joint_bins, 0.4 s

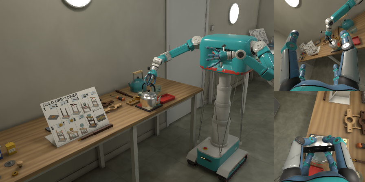R joints 43 52 -35 86 -132 59 -21, 637 -350 206, 66 10 -75, -41 -79 -46, 24, tips 0 -19 122, 19 0 122, 0 18 123, -19 0 124. L joints 40 46 -24 132 -115 43 -80, 425 61 446, 43 -89 -14, -90 -43 -1, 126, tips 0 73 123, 73 0 123, 0 -73 123, -73 0 123. Torso joints 505. Base. Camera 1990 932 864, -64 -68 -36, -71 70 -4

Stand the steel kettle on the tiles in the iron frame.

128 128 128 128 128 128 128 103 128 125 128 129 128 128 128 131 128 125 128 128 128 128 128 128 128 128 128 255 128 128 128 128 128 128 128 128 128 128 128 128 128 128 128 128
